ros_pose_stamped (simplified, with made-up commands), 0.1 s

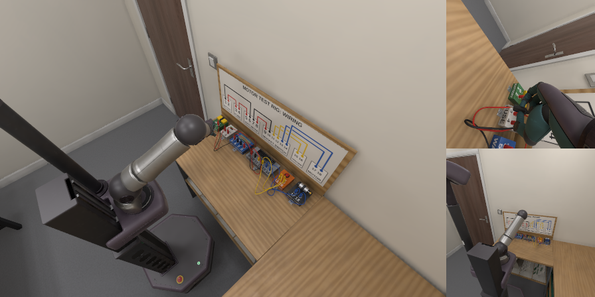R 584 192 938, 50 -8 -86, 15 99 -1, 1, tips 17 35 105, 18 57 108, 6 45 63, -10 43 56, -22 42 51. Base. Camera 174 -523 1862, 33 50 -80, 78 -62 -7
pose: {position: {x: 0.5836, y: 0.1917, z: 0.9382}, orientation: {x: 0.070, y: 0.962, z: -0.024, w: 0.264}}
gripper: {position: 0.0010}
thumb: {thumb_x: 0.0173, thumb_y: 0.0348, thumb_z: 0.1053}
index: {index_x: 0.0185, index_y: 0.0568, index_z: 0.1082}
middle: {middle_x: 0.0063, middle_y: 0.0448, middle_z: 0.0629}
ring: {ring_x: -0.0102, ring_y: 0.0428, ring_z: 0.0562}
little: {little_x: -0.0217, little_y: 0.0420, little_z: 0.0512}
base: {forward: 0.0000, left: 0.0000, turn_left: 0.000}

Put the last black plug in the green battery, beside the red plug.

pose: {position: {x: 0.6240, y: 0.2501, z: 0.9328}, orientation: {x: 0.162, y: 0.925, z: -0.064, w: 0.338}}
gripper: {position: 0.0000}
thumb: {thumb_x: 0.0192, thumb_y: 0.0464, thumb_z: 0.0997}
index: {index_x: 0.0214, index_y: 0.0443, index_z: 0.1009}
ring: {ring_x: -0.0102, ring_y: 0.0427, ring_z: 0.0558}
little: {little_x: -0.0213, little_y: 0.0420, little_z: 0.0512}
